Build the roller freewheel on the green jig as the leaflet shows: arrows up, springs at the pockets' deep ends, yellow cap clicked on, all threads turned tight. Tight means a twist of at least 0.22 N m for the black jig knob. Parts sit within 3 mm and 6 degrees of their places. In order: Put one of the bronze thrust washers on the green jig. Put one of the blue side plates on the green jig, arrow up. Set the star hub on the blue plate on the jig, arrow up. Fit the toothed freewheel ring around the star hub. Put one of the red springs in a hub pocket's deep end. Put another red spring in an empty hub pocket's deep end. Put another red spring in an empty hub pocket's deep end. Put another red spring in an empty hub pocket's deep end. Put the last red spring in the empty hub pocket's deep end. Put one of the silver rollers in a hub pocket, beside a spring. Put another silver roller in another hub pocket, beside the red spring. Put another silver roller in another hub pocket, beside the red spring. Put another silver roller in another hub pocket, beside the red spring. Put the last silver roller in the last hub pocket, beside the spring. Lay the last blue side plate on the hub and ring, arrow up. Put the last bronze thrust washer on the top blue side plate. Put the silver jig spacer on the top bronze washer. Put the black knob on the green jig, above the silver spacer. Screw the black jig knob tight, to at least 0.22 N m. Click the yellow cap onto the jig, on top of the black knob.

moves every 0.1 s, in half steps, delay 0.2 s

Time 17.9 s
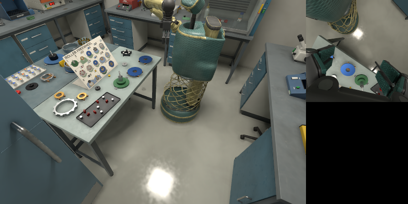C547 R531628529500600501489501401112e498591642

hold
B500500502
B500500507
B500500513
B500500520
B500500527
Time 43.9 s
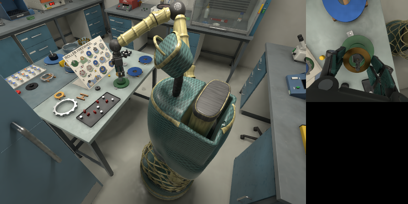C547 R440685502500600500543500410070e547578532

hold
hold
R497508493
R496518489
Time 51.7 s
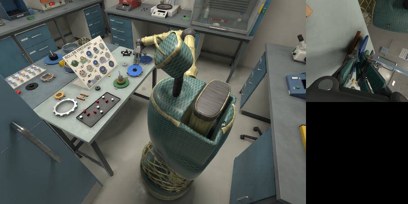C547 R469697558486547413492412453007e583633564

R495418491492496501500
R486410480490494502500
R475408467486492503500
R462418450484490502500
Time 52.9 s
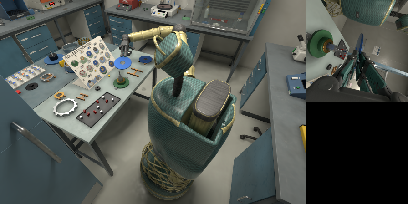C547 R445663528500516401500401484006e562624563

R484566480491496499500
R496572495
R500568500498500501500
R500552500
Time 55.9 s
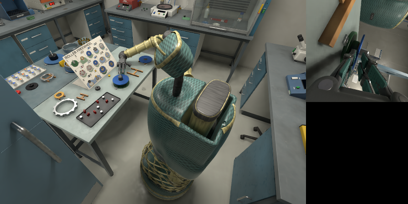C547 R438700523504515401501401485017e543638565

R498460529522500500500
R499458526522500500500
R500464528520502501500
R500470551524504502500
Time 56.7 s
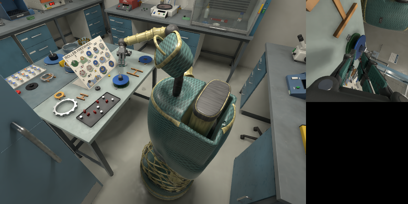C547 R438687544501547412501412453023e546622561

R502500606539504500540
R501500609539504500540
R501500609538504498500
R502502608538506498500
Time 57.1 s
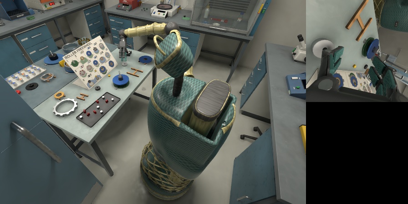C547 R438686564499567426499426433089e545618559

R502504608540506498500
R501504609540504498500
R500506607540504498500e474496493
R499510605540506498500
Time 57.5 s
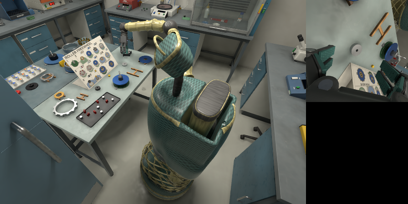C547 R438687588497585447496447415112e541614556

R504514606539506496500
R501518598537504497500
R499522588535504497500
R501526570533504496500
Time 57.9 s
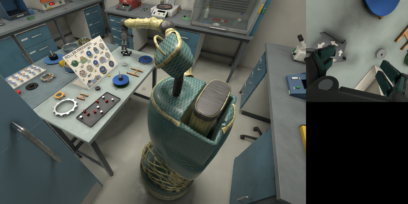C547 R439688612498596473492473404112e535614555

R502528551526502496500
R501526530519502499500
R499522513511502500500
R499514503506500500500
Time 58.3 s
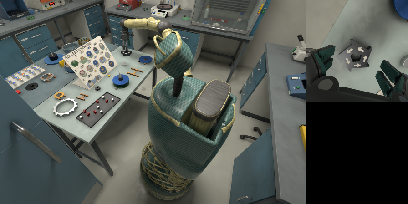C547 R439693627500600495489495401112e530614553

hold
hold
hold
R500516496
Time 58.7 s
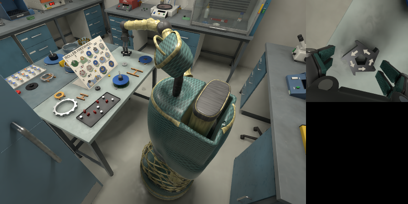C547 R439697629500600500489500401112e530614553

R499534492e505512509
R498542490e505516509
R499540492
R502536495500502500500
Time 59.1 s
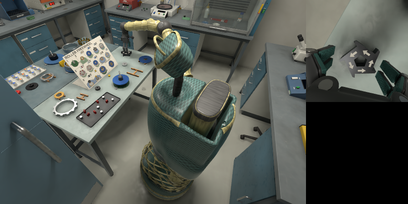C547 R439700628500600500489500401112e530615554

R501526497
R499514498
hold
hold
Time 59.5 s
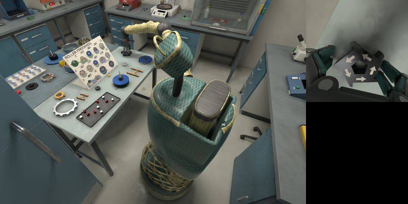C547 R439708627500600500488500401112e530618555

R499496498500500500479
hold
hold
hold
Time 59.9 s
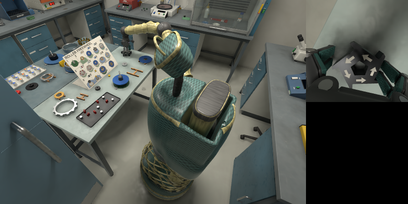C547 R439708627500600500488500401108e530618555

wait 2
R501480497500498500500
R502456493
R498422473500496500500
R499396447501494502500
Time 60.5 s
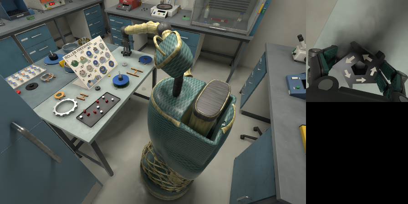C547 R439708627500600500489500401103e530618555

R499402423501492502500e543434477
R501420408500492500500e547440478
R500442399498492501500e542444476
R500448393498490501500
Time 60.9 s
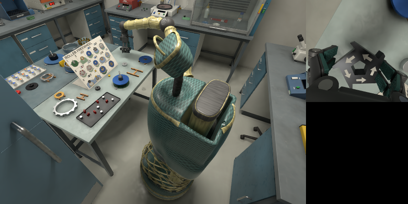C547 R439692618500600501493501400103e536606551

R501452390498490501500
R500456387498492501500
R500464387498492501500
R501468389498492501500e527462475
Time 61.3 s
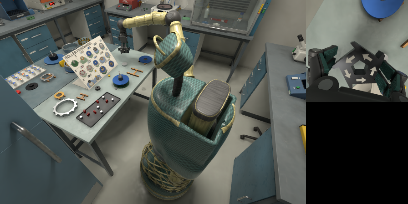C547 R439682596500600501500501400103e545594545

R501470389498492501500e525466476
R502470386498492501500e520466473
R501472384500492500500e515466471
R501474384500492500500e510466470
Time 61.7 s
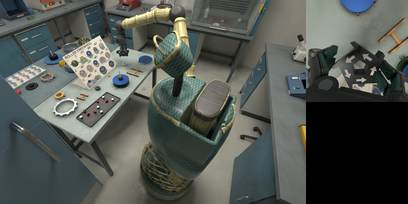C547 R440677573500600501505501400103e551585538

R500476387498492501500e508468469
R501476389498492501500
R502478386498492501500
R501480384498492501500
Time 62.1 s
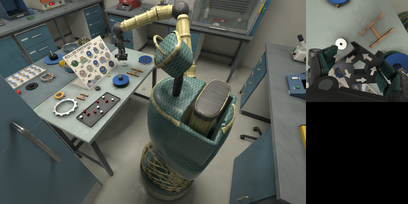C547 R440674549500600501511501401103e553577531

R501482384498492501500e497474469
R501484389497492499500e494478472
R502488397498492501500
R500494408498492501500
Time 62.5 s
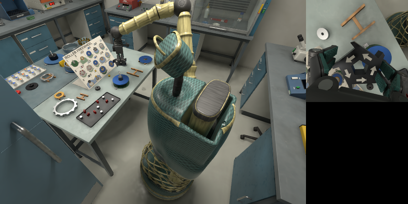C547 R440671524500600501517501401103e553570523

R501504434
R500518461498496501500
R500538483
R500550494e477516517
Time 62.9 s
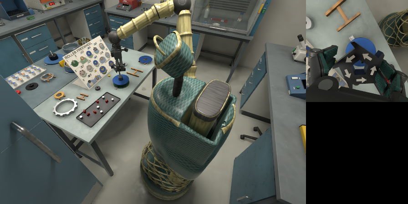C547 R441672505500600501522501402103e551565517

R497544499e479516517
R497528499
R501510497
hold
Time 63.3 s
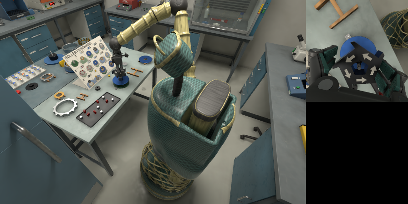C547 R440683504500600501523501403103e546567519

hold
R502500499498502501500
R504510500
R503512501
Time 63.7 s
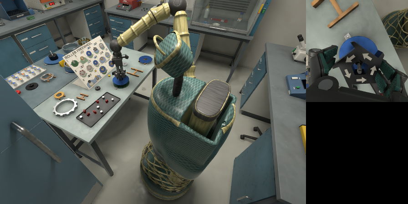C547 R440685504500600501523500403103e545568519

R500508500
R499506498
R501508497
R502518499
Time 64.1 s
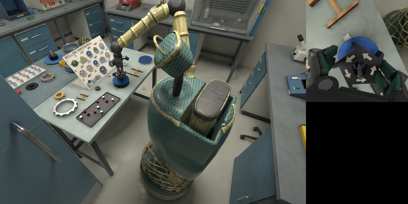C547 R441689504500600500522500402103e543569520

R500530500
R500540500
R502546499
R503530501
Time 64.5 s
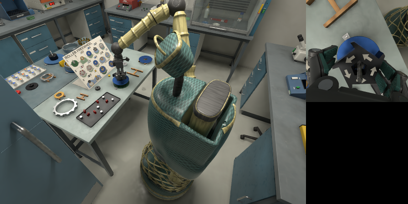C547 R441691504498600500521500402103e542569520

Re497508508
hold
hold
R502498499503496501510
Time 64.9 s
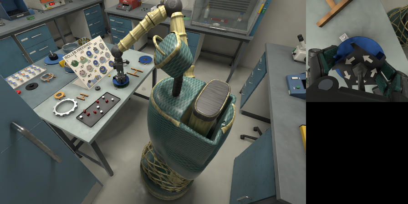C547 R441697504500600499520499402103e539571521

hold
hold
hold
R500492500
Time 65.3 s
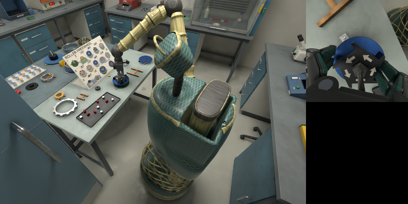C547 R441696504500600499521499402112e539570521

R500472500
R496458495500494500500
R489456489500488500500e513500501
R473462478500478500500e494504502
